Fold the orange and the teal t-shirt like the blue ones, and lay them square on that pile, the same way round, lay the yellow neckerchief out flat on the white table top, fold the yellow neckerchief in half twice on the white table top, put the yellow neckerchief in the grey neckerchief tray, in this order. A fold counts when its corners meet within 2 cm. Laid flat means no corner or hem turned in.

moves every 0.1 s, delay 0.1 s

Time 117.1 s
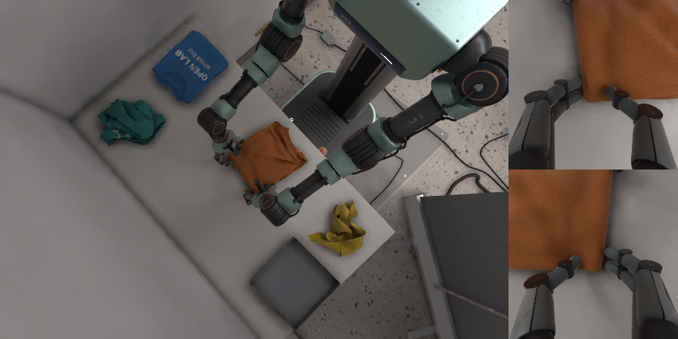C584 R484826297521593469428493431034t500474646i512525647m488525646e530752369 L506826266478592532590506544034t500526645i512475647m488475647e585742288

R504504500500499500500 L503500501
R503505501 L503501501
R503504501
hold
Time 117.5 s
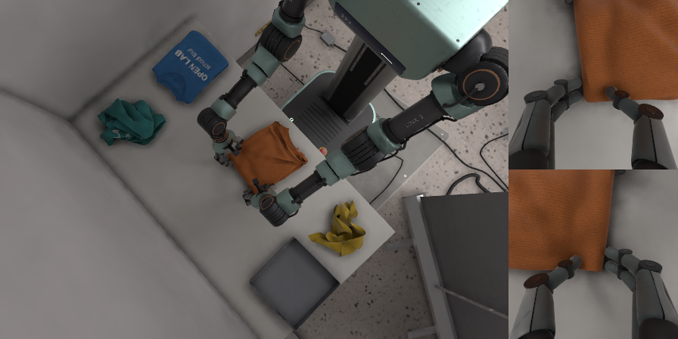C584 R484826297522593469428494430033t500474645i512525647m488525646e530752369 L505826266478592532590506544035t500527645i512475647m488475647e584741286

Rt500499500 L504499502
hold
Lt500499501
hold
Rt500498501
Lt500499500
hold
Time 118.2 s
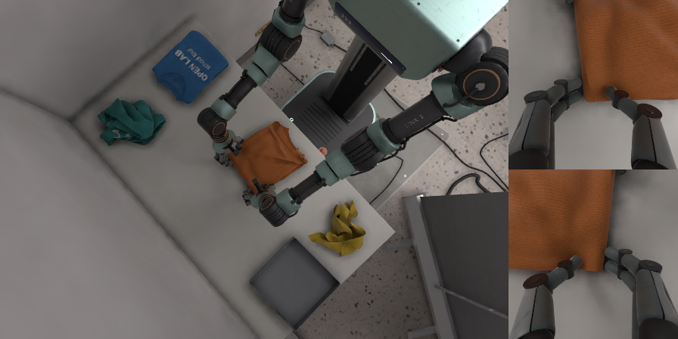C584 R484826297522593469428494430034t500474645i512525647m488525646e530752369 L505826266478592532590506544034t500526646i512475647m488475647e583740286

R503504500 L504500502
Rt500498501
L505500502
L505501503
Rt500498502
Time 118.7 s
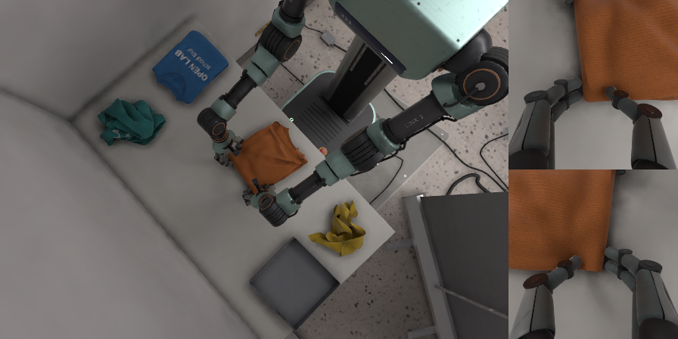C584 R484826297522593469428494430034t500474645i512525647m488525646e529752369 L505826266478592532590506544034t500526646i512475647m488475647e583740286

L504500502
hold
R503504500 Lt500501500
hold
